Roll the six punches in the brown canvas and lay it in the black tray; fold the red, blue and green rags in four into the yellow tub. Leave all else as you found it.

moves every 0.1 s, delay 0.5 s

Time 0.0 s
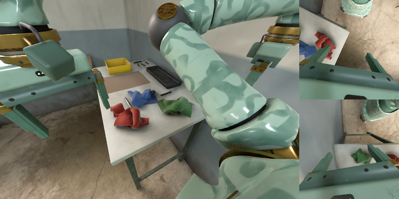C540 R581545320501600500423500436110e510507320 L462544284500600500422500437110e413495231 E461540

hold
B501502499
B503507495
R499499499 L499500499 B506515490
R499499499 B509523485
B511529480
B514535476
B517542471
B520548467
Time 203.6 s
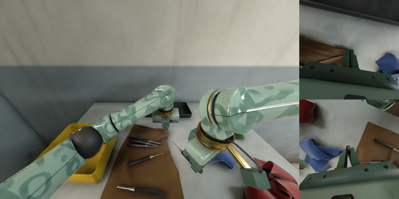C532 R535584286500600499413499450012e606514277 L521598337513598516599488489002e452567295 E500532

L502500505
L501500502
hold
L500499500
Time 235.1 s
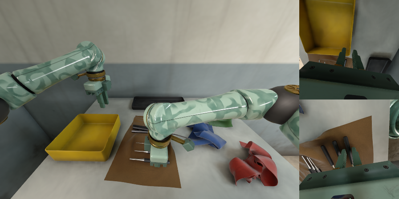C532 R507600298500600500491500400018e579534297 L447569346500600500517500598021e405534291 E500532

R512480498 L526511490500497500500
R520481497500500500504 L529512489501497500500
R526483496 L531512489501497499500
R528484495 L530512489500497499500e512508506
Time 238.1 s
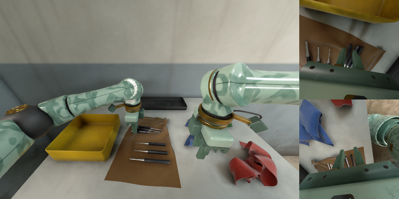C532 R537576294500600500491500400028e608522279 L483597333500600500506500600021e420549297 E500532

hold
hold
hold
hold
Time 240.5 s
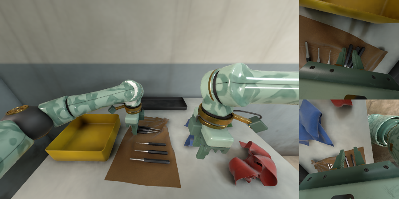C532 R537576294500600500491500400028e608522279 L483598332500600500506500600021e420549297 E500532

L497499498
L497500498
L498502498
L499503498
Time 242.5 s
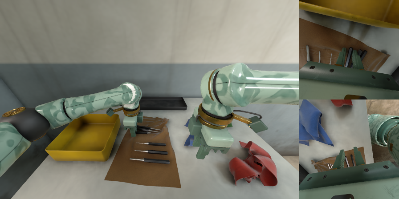C532 R537576294500600500491500400028e608522279 L481600330500600500506500600016e418550296 E500532

hold
L499496500
L498492499
L496487498
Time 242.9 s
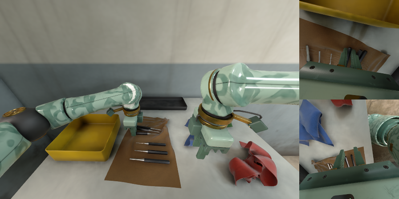C532 R537576294500600500491500400028e608522279 L481600330499600500506500600012e418550296 E500532

L495484496
L495487488
L496492479500501499500
L497496474
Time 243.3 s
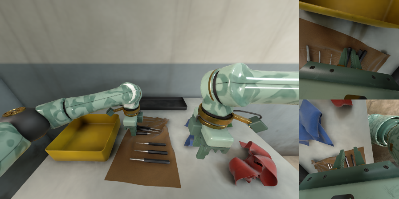C532 R537576294500600500491500400028e608522279 L481599330499600500506500600012e418550296 E500532

L497498472499501500500
L497499470499501500500
L497499471500501500500
L498501472500501500500
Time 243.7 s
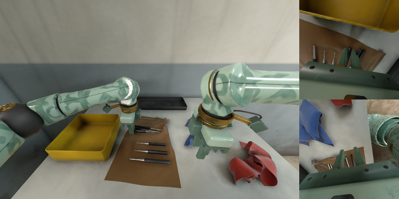C532 R537576294500600500491500400028e608522279 L479594328500600500506500600012e415546296 E500532

L498503474499501500500
L499509482499501500500
L499514489
L500514494
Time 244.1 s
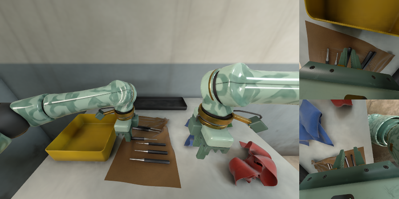C532 R537576294500600499491499400028e608522279 L478593317500600500507500600012e409544294 E500532

L500509497e499511499
L500504499
L500501499
hold
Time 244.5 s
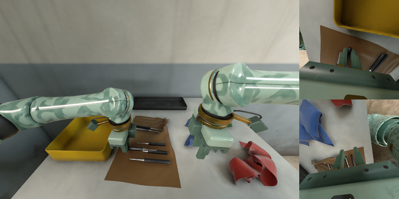C532 R537576294500600500491500400028e608522279 L477595307500600501508499600012e406544292 E500532

hold
L500499500500500500510
L500499500500500500507
hold
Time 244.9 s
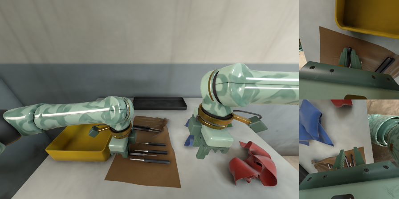C532 R537576294500600500491500400028e608522279 L477599305500600500509500600012e405548292 E500532

hold
hold
hold
hold
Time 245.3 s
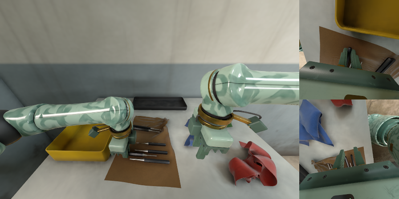C532 R537577294500600500491500400028e608522279 L477600305500600500509500600021e405548292 E500532

L500496499
L500492499
L500486501
L501483504
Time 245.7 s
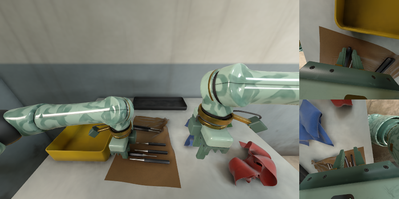C532 R537577294500600500491500400028e608522279 L477599305500600500509500600019e406548292 E500532

L502487512500501500500
L503493521500502500500
L504497527500503500500
L505499529500503500500
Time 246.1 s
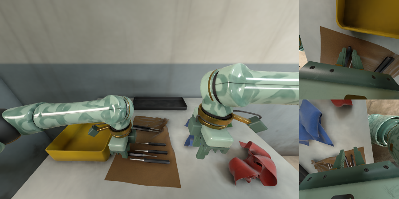C532 R537577294500600500491500400028e608522279 L477598305500600500509500600019e406547292 E500532

L505500530500503500500
L505501530501503500500
L504501530501502500500
L504501529501502500500
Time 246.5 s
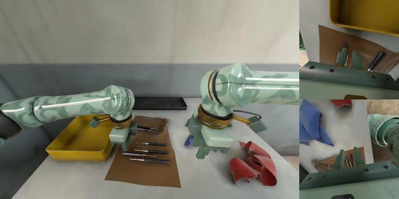C532 R537577294500600500491500400028e608522279 L478593310500600500510500599019e407544293 E500532

L504500526501503500500
L504500522
L503500517501501500500
L502500511501501500500
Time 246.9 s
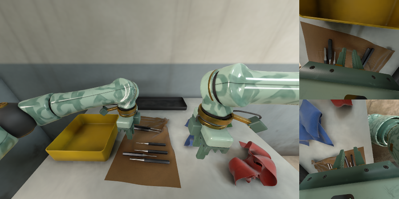C532 R537577294500600500491500400028e608522279 L480593323500600499515501599019e413545295 E500532

hold
L500499501
hold
hold
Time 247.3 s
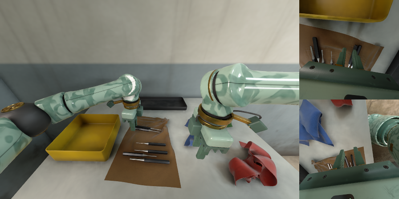C532 R537577294500600500491500400028e608522279 L482593335500600499518501598019e420547297 E500532

L500500499500500500503
L501500500
L503500500500500500505
L505501501
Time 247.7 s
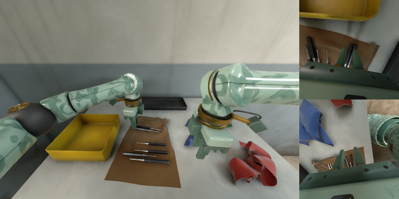C532 R537577294500600500491500400028e608522279 L482593338500600500519500598019e422547298 E500532

L505502501
L505501501500500500507
L505501501
L505501501
